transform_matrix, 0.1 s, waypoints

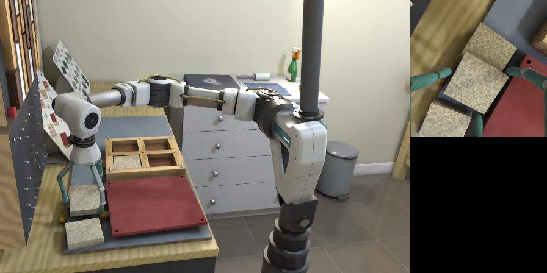R 672 -100 62, 0 -12 -99, -100 -4 0, 120, tips 0 -66 200, 58 33 199, -58 33 200. Base. Camera 614 977 784, -24 -87 -43, -97 24 7
matrix: 0.037 -0.999 0.003 0.672 -0.992 -0.037 -0.124 -0.100 0.124 0.002 -0.992 0.062; gripper: 0.120; thumb: 0.000 -0.066 0.200; index: 0.058 0.033 0.199; middle: -0.058 0.033 0.200
base: 0.000 0.000 0.000

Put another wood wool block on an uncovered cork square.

matrix: 0.038 -0.999 0.004 0.672 -0.992 -0.038 -0.124 -0.101 0.124 0.000 -0.992 0.054; index: 0.058 0.033 0.200; middle: -0.057 0.034 0.200
base: 0.000 -0.001 0.000
